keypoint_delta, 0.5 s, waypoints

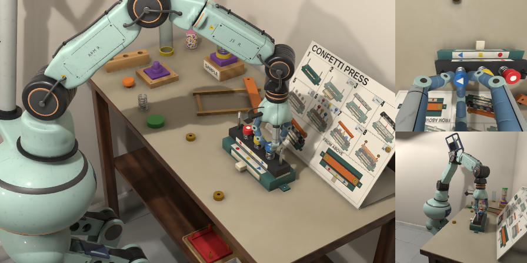R 200 1012 1318, -1 100 -1, -2 1 100, 24, tips 0 -21 146, 18 10 146, -15 8 146. Camera 1895, 0 59 81, 100 0 0

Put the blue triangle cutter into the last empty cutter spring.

R500509500500500495500500504t500499500i501501500m499501500
